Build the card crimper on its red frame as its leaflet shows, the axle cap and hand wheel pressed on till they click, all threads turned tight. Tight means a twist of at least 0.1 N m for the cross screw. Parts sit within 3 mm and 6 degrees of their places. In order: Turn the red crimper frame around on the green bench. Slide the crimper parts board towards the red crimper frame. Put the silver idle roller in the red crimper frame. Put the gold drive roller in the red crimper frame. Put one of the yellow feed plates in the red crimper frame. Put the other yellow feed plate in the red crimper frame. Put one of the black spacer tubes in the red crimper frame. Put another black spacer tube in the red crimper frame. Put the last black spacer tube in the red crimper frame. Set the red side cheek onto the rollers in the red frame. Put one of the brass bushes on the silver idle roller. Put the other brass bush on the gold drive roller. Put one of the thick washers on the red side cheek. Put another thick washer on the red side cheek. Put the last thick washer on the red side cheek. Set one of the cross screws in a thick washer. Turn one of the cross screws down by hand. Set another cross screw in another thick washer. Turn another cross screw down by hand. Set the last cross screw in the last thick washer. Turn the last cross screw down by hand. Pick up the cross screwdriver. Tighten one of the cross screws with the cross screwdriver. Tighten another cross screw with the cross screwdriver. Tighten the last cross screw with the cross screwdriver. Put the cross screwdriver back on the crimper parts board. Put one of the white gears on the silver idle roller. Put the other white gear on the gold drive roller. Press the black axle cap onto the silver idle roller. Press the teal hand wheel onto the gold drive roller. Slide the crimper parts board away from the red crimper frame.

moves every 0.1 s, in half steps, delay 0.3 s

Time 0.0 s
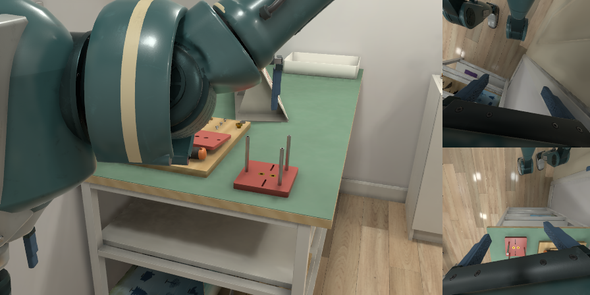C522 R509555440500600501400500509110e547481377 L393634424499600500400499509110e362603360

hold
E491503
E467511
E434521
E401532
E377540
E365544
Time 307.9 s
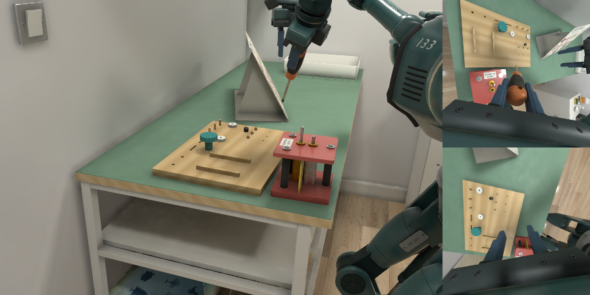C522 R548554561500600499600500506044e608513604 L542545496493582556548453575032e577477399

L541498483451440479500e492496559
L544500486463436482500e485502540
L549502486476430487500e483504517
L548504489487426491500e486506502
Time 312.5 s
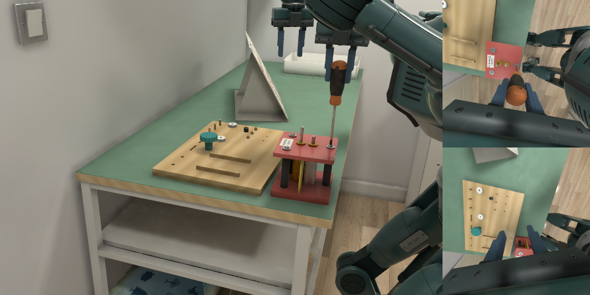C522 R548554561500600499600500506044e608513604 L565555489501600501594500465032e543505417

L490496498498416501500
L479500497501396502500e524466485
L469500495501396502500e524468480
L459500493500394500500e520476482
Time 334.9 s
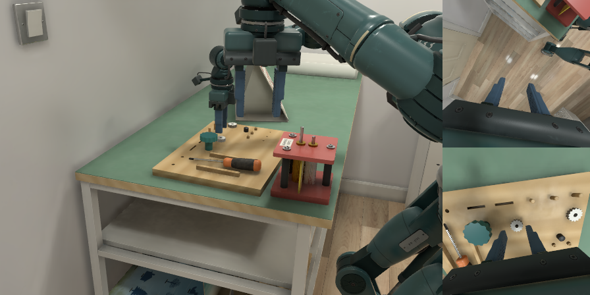C522 R499610558500600499527501596040e569540580 L515551413500600501600500507046e563529364

hold
hold
R500500500500500500480
hold
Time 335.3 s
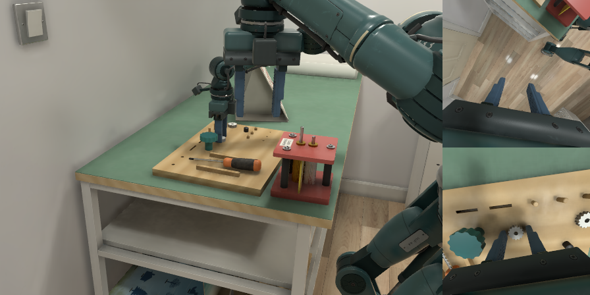C522 R499618558500600499527501596040e568544580 L515551413500600501600500507046e563528364

hold
hold
hold
R500500500500500500492
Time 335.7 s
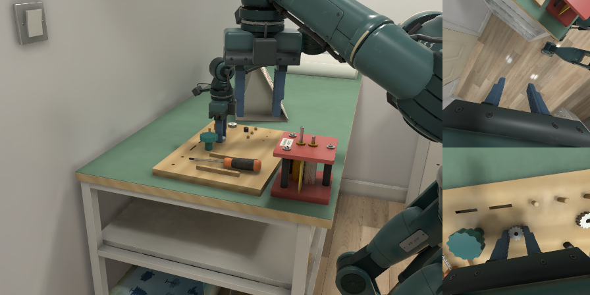C522 R499618558500600499527501596028e568544579 L515551413500600501600500507046e563529364

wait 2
R500492500
R501482497
R506458493
R515438484
R533436463e515456517
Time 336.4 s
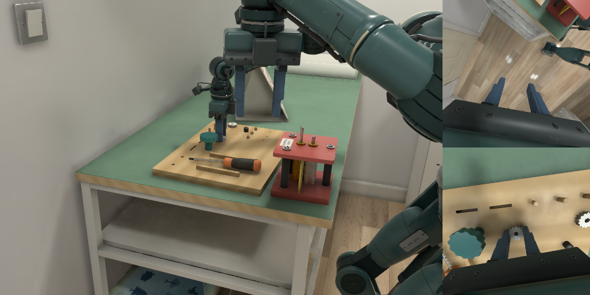C522 R499617558500600499527501596027e568544580 L515551413500600501600500507046e563529364

R552448441500502500500e514456516
R560458430
R564462429
R564464429
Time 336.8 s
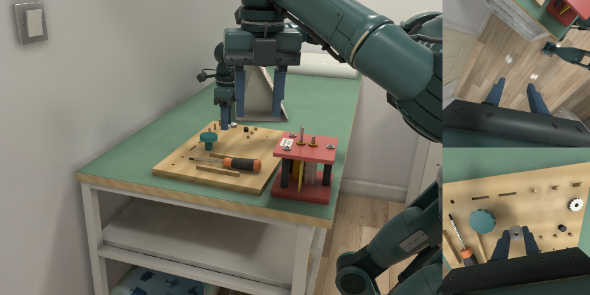C522 R504605552499600499527501596027e571537583 L515551413500600501600500507046e563529364

R564462429499502498500
R562462429
R561462428
R563464427
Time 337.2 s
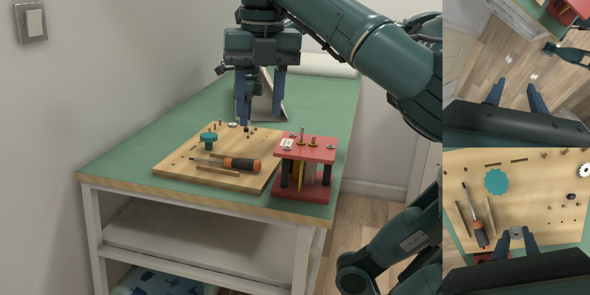C522 R518597536499600499528501596027e574530585 L515551413500600501600500507046e563529365

R563464427501502497500
R563462427e488466470
R564462429e489464467
R564464429e489464463
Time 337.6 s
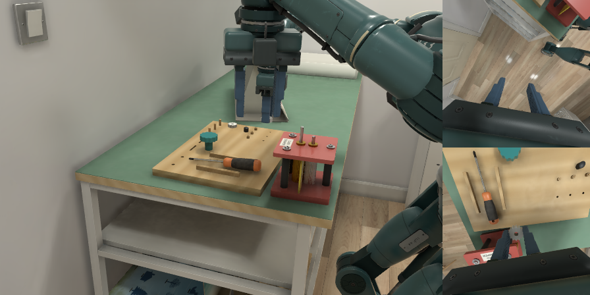C522 R531589520499600499529501596027e573524583 L515551413500600501600500507046e563529365

R564468429
R563474427500502500500
R558486431
R538520454
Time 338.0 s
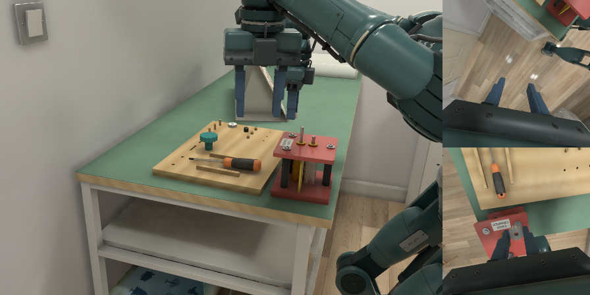C522 R545581505500600500530500595027e571516575 L515551413500600501600500507046e563529364

R518552481
R505546496497500499500
R500522500
hold
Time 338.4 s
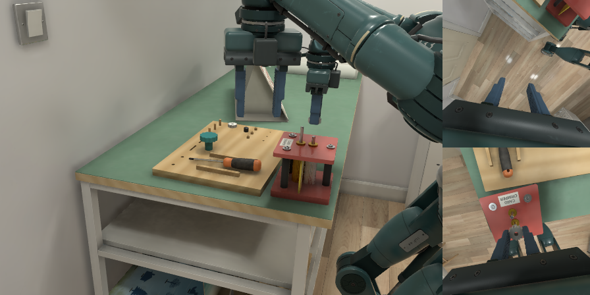C522 R555581492500600500531500595027e567512565 L515551412500600501600500507046e563529365

R500502500
hold
hold
hold
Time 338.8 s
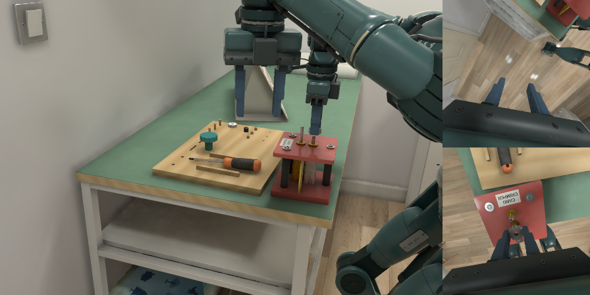C522 R556586492500600499531501595027e566515565 L515551413500600501600500507046e563529365

R497504499
R496508500
R497512499
R500512500
R500510500
R500510500
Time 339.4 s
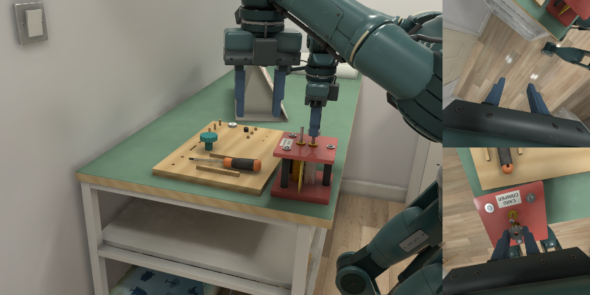C522 R555587492500600499531501595027e565516565 L515551412500600501600500507046e563529364

R500512500
R500512500
R500510500
R500510500
